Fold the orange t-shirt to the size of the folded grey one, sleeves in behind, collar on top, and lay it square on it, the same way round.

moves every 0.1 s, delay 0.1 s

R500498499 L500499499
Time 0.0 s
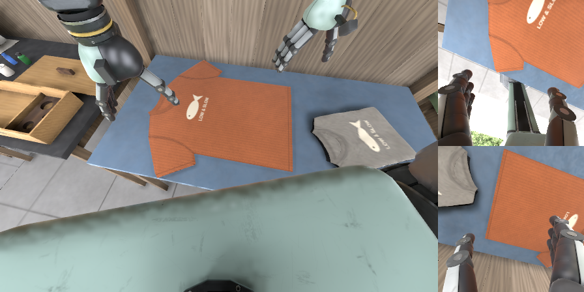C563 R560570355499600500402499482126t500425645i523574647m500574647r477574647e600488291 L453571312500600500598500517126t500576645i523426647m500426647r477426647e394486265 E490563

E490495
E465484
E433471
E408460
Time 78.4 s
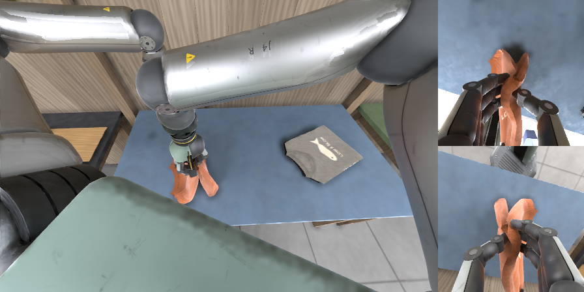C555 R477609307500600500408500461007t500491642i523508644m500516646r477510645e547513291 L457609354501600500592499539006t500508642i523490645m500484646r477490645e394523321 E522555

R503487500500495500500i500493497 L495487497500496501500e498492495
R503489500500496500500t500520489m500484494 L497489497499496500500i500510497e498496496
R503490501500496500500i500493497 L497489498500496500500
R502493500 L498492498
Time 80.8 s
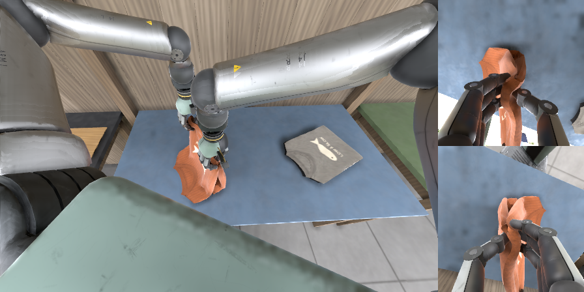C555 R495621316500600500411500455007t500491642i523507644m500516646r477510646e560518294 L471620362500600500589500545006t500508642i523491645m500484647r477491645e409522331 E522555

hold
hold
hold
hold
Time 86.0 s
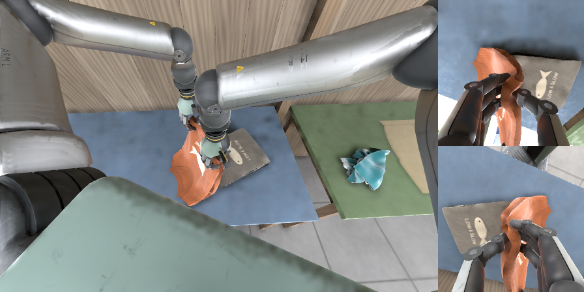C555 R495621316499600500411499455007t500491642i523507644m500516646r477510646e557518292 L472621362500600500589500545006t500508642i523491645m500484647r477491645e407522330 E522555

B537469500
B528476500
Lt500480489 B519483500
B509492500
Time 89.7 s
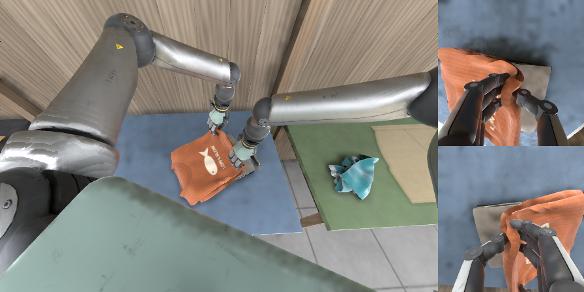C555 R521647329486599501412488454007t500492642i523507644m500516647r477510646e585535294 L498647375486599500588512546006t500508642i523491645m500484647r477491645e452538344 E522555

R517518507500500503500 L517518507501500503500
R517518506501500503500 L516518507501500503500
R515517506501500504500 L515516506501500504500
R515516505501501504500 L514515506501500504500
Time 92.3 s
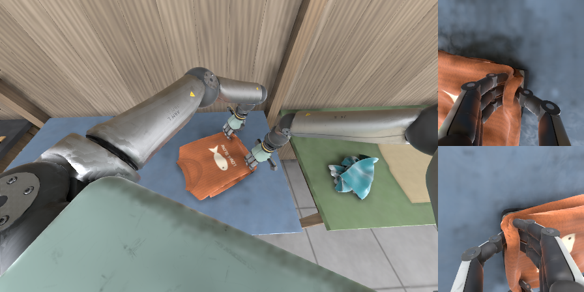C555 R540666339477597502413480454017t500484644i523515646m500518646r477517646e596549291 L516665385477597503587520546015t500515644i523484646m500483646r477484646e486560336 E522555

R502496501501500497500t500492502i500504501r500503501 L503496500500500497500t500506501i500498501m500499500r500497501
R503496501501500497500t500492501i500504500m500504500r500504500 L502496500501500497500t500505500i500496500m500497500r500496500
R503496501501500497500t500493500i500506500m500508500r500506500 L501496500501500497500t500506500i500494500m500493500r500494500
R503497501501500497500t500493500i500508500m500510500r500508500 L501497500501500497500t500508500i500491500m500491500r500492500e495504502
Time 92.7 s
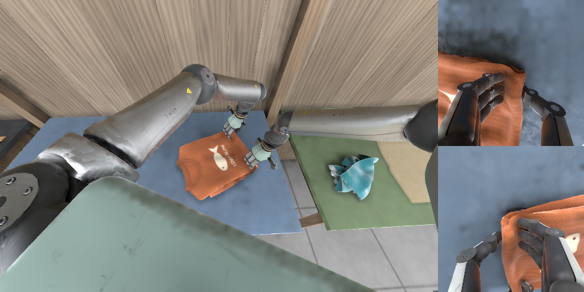C555 R541665340480598503413484454027t500476646i523520647m500521647r477521647e595548291 L518665386480598503587516546024t500522645i523480646m500480647r477480647e484559337 E522555

R503497500501500497500t500496499m500506500 L502497500501500497500e496505502
R503497501501500497500 L502498499501500497500r500496500e495505502
R503497501501500497500i500501500m500499500r500501500 L503497500501500497500t500501500i500499500m500499500r500499500e496504501
R504497501501500496500t500497500i500503500m500502500r500503500 L503497501501500496500t500503500i500497500m500497500r500497500e496502502
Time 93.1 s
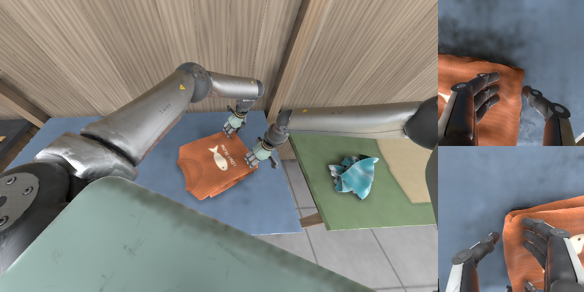C555 R543664340485599505412489454039t500471645i523527647m500528647r477527647e594547292 L519664386485599505588511546039t500529645i523472647m500473647r477473647e480559338 E522555

R505497501501500495500t500496500i500504500m500503500r500504500 L504496502501500496500t500504500i500496500m500496500r500496500e496502501
R505497503501500496500 L504497501501500495500i500497500e495502502
R505497502501500496500 L505498501501500495500e495503502
R506497502502501495500 L505497502502500496500e497501501
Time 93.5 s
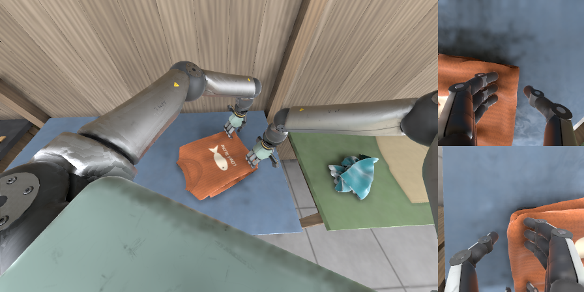C555 R545664342491599506411495454045t500468645i523531647m500531647r477531647e592546293 L521664388491599506589505546045t500532645i523469647m500469647r477469647e477559340 E522555

R505497501502500495500t500498500i500501500m500501500r500501500 L505497501502500496500t500502500i500499500m500499500r500499500
R504490502502500497500t500496500i500504500m500504500r500504500 L504490502502500496500t500504500i500496500m500496500r500496500
R503487500501500498500t500496500 L502486500501500497500t500504500
R503484500501500498500 L503484499501500498500
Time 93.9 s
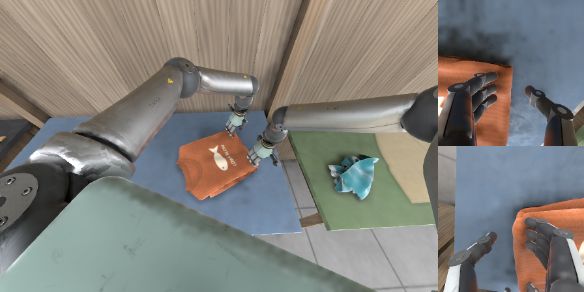C555 R547661343497600509411501454050t500466645i523533647m500533647r477533647e590543293 L524661389497600509589499546050t500534645i523467647m500467647r477467647e473557341 E522555

R502482500501500498500m500501500r500501500 L501483499501500498500t500501500i500499500m500499500r500499500
R498478498t500496500i500504500m500504500r500503500 L497478498t500504500i500496500m500496500r500496500
R494473495t500495500i500505500m500504500r500504500 L492472496t500505500i500495500m500496500r500495500
R491471492i500504500 L490469496m500496500r500496500
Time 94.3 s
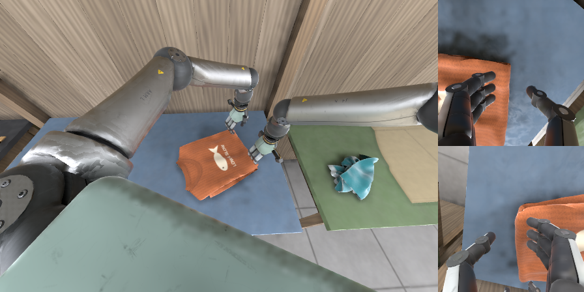C555 R547653343499600510411503454056t500462645i523536647m500536647r477536647e591538292 L523653389499600510589496546056t500537645i523464647m500464647r477464647e469552342 E522555

R491472492m500502500 L490472496
R495482495 L494483496
L498494498
hold
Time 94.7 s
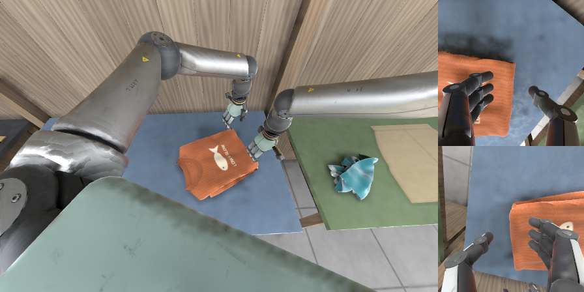C555 R545644341499600510411504454061t500459645i523539647m500539647r477539647e592531291 L521644388499600510589496546061t500540645i523461647m500461647r477461647e463545344 E522555

hold
hold
hold
R498498498 L498497497
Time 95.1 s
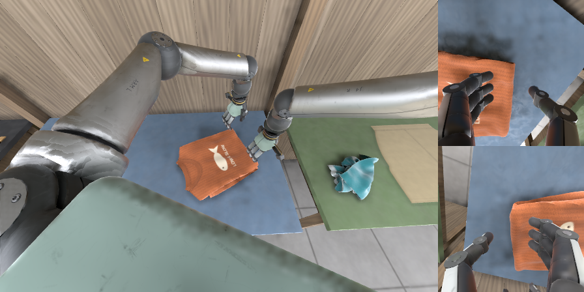C555 R545644340499600509411503454062t500459645i523539647m500539647r477539647e592532290 L520644388499600509589496546062t500540645i523461647m500461647r477461647e463545344 E522555

R498498498 L498498497
hold
hold
L499498499
hold
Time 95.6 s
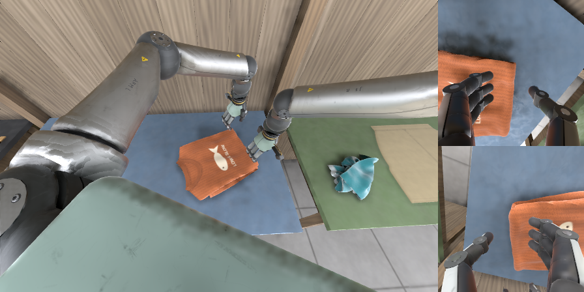C555 R544644340499600509411503454062t500459645i523539647m500539647r477539647e591531290 L520644388499600510589496546062t500540645i523461647m500461647r477461647e462545344 E522555

R497498495t500497500i500503500m500503500r500503500 L494498499499501500500t500503500i500497500m500497500r500497500
R491499485498498499500t500494500i500506500m500506500r500506500 L482499499498503500500t500506500i500494500m500494500r500494500
R486500477497495499500t500491500i500509500m500509500r500509500 L471500500498505500500t500509500i500491500m500491500r500491500
R483500474497494500500t500489500i500511500m500511500r500511500e494498502 L466500501497506500500t500511500i500489500m500489500r500489500
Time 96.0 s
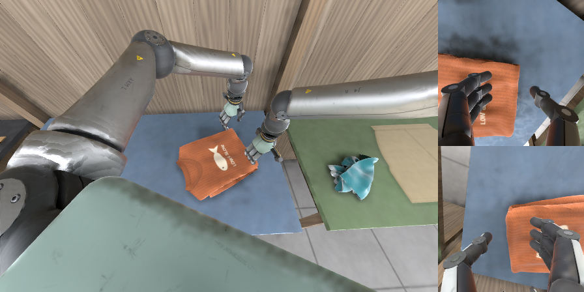C555 R542645336499600507412503452069t500456645i523543647m500542647r477542647e590531291 L515644388499600508590497543069t500544645i523457647m500457647r477457647e459544344 E522555

R483500474497495500500t500488500i500511500m500512500r500512500 L466500501497505500500t500512500i500489500m500488500r500488500
R484500474497495499500t500488500i500511500m500511500r500511500 L467500501497505500500t500512500i500489500m500489500r500489500
R485500474497494499500 L468500501497506500500
R485500473497494500500 L467499501497506500500
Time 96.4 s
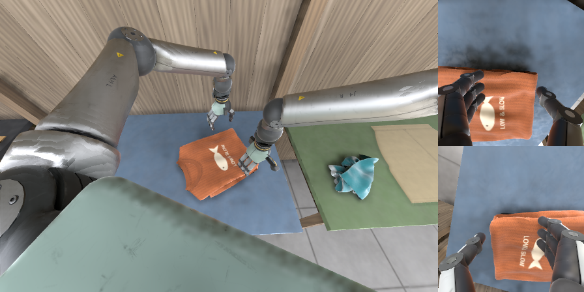C555 R534645324500600503418502443097t500442645i523557647m500557647r477557647e588530292 L499645389500600503594499534097t500558645i523443647m500443647r477443647e445543345 E522555

R484502474497496500500t500501500i500499500m500499500r500499500 L468501499497504500500t500500499i500501500m500501500r500501500
R483507476498498500500t500498500i500502500m500502500r500502500 L469506496498502500500t500502500i500499500m500499500r500498500
R482512478t500494500i500505500m500505500r500505500e487509507 L471511494t500506500i500495500m500495500r500495500
R482513478t500490500i500509500m500509500r500509500 L471513493t500510500i500491500m500491500r500491500e482505498
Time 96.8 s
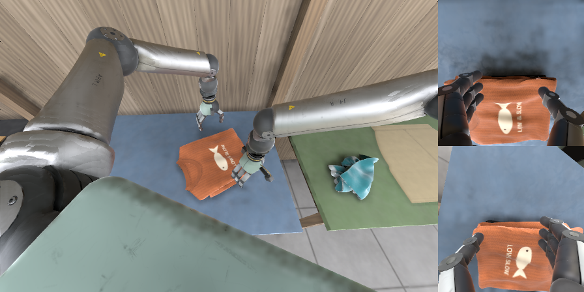C555 R528648315500600500420500440100t500441645i523558647m500558647r477558647e585532293 L486648389500600500595500531099t500559645i523442647m500442647r477442647e436543345 E522555

R483512479t500491500i500508499m500509499r500509499 L471513493t500509500i500491500m500491500r500491500e481502497
R482513478t500494500 L471512493e482506497
R482513479 L472512493e480506496
R482513478m500501500r500501500 L471512493e478510495
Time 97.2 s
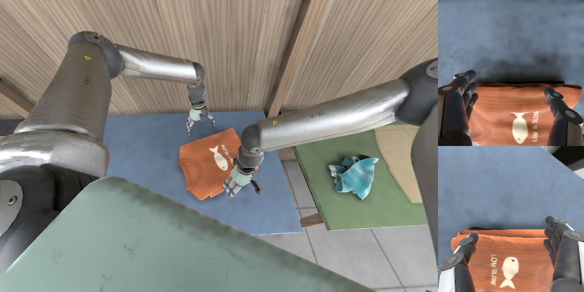C555 R519655305500600500420500440119t500431645i523567646m500568646r477568647e577538297 L472655386500600500595500531119t500569645i523432647m500432647r477431647e424545343 E522555

R485513481i500501500 L476512493e480516495
R491515489 L486514495
R496517495 L494516496
R498517497 L498515498
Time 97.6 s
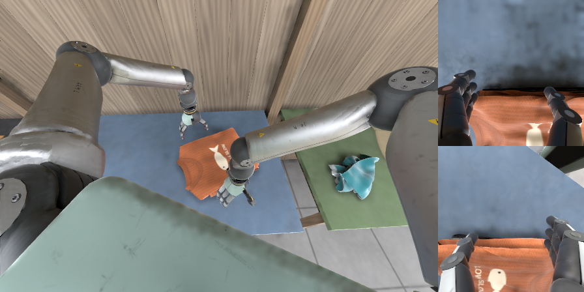C555 R515660300500600500420500440120t500430645i523568646m500568646r477568647e574542299 L465660384501600500595500531120t500570645i523432647m500432647r477431647e419548341 E522555

R498517497 L497516496
R497517497 L497515496
R496517496e497522502 L496515496
R496517496e500526500 L496515497
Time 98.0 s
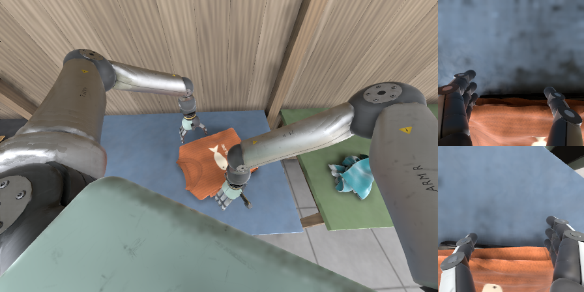C555 R513668299500600500420500440120t500430645i523568646m500568646r477568647e571549300 L464668383500600500595500531120t500570645i523432647m500432647r477431647e418553341 E522555

R498514497e500519500 L497513497
R500507498e497509500 L499506498
Re498502500 L500500498
R500498499
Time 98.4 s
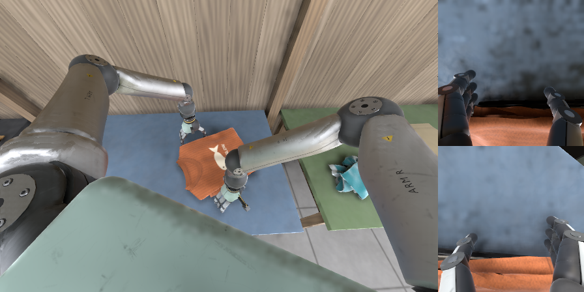C555 R512673298500600500420500440120t500430645i523568646m500568646r477568647e570556300 L463672383500600500595500531120t500570645i523432647m500432647r477431647e419556341 E522555

L500498498
hold
hold
R501499499 L502498500
R502499499 L502498500
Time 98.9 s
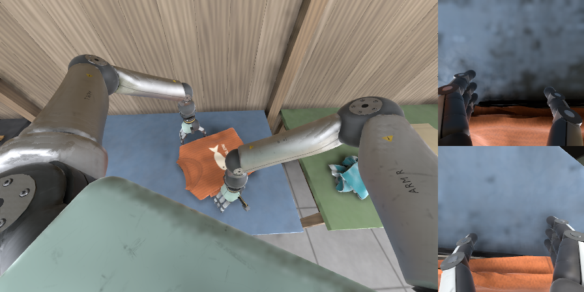C555 R512673299500600500420500440120t500430645i523568646m500568646r477568647e571556300 L462672383500600500595500531120t500570645i523432647m500432647r477431647e419555341 E522555

hold
hold
hold
R498497503 L502497495
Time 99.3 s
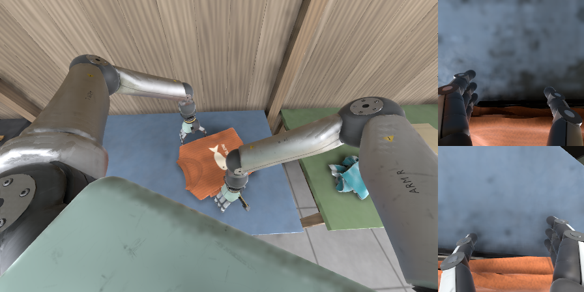C555 R512673299500600500420500440120t500430645i523568646m500568646r477568647e571556300 L463672383500600500595500531120t500570645i523432647m500432647r477431647e419556342 E522555

R496496507 L504496491
R495495509 L505495490
R496495509e499504500 L505495490
R497495507e503509499 L505495492
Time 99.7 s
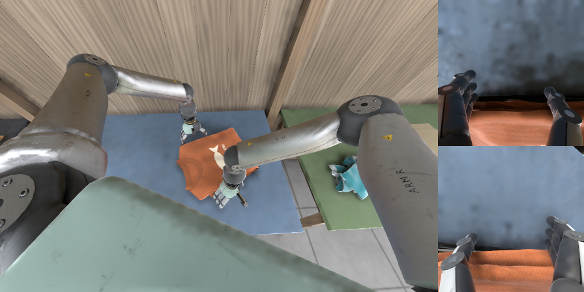C555 R510672302500600500420500440120t500430645i523568646m500568646r477568647e570555301 L464671380500600500595500531120t500570645i523432647m500432647r477431647e418555341 E522555

R497495505e503509499 L504495493
R498495504e499504500 L504495493
R497495504e495500501 L503495493
R497495505 L502494494
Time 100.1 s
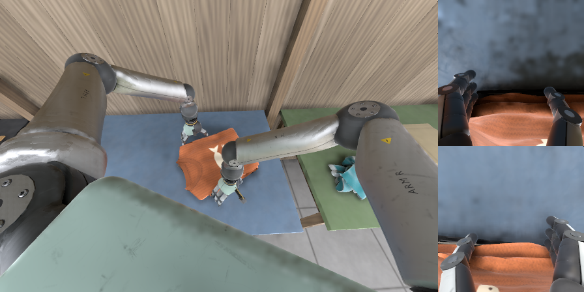C555 R509671305500600500420500440120t500430645i523568646m500568646r477568647e570558300 L466670377500600500595500531120t500570645i523432647m500432647r477431647e417554341 E522555

R498495505 L502495495
R498496504 L503496495
R498497503 L503497495
R498497504 L503497495
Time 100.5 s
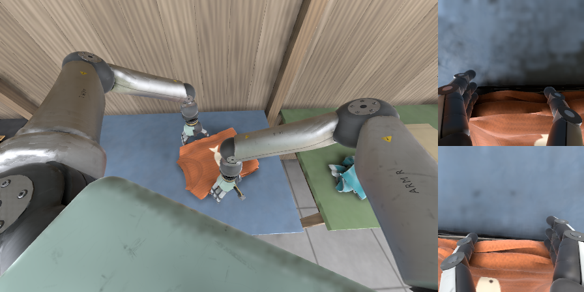C555 R508669307500600500420500440120t500430645i523568646m500568646r477568647e569557300 L467669376500600500595500531120t500570645i523432647m500432647r477431647e417554341 E522555

R498497504 L502498495
R498498504r500499500 L502498495
R497498505 L502498495
R497498504501500500500 L502498496r500501500
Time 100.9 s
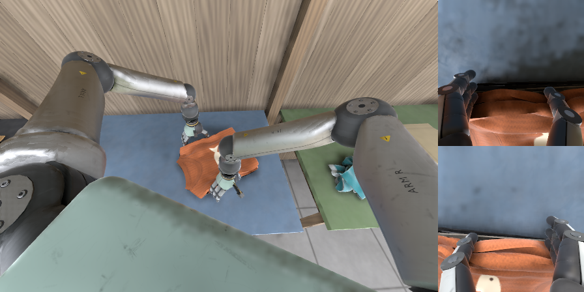C555 R507669309500600499420500440120t500430645i523568646m500568646r477569646e568556301 L468668375500600500595500531120t500570645i523432647m500432647r477431647e417553341 E522555

Rr500498501 Lr500502500
hold
Rr500497501 Lr500503500
hold
R500500500 L500499499
R502500498r500497501 L499499502
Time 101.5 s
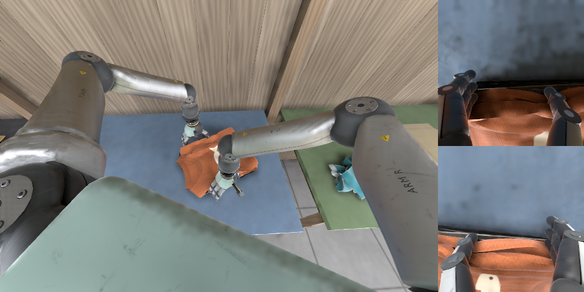C555 R506669310500600500420500439120t500430645i523568646m500568646r477569646e568556301 L468668374500600500595500531120t500570645i523432647m500432647r477431646e417553341 E522555

R503500495 L498499504
R504499492r500497501 L497499506r500502501
R504498490 L496498506
R505496489r500501500 L496496507
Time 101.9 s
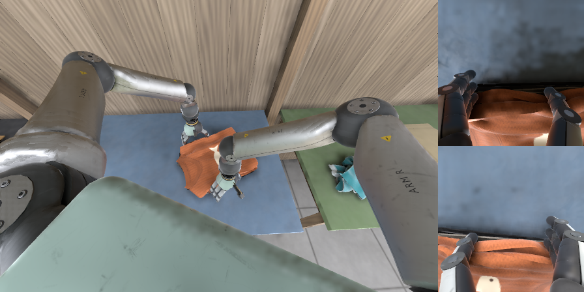C555 R507669308500600500420500440120t500430645i523568646m500568646r477567647e569556301 L467669376500600500595500531120t500570645i523432647m500432647r477432646e417553341 E522555

R506495488 L495494509r500499500
R506495488 L495493509
R506492488 L495491509
R508481490 L495481509
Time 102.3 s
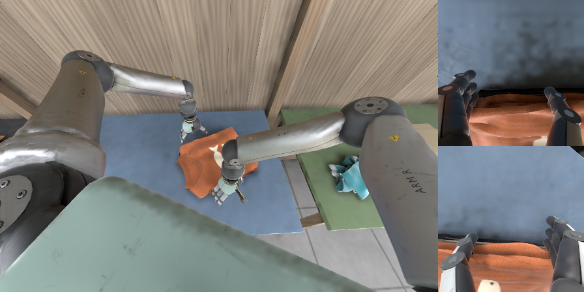C555 R510667303500600500420500440120t500430645i523568646m500568646r477568647e572555300 L464667380500600500595500531120t500570645i523432647m500432647r477433647e417552341 E522555

R509471493 L496471508
R509467493 L497466506
R509467493e512475495 L497465506
R509467494499500500500e512474494 L497466506e500484499
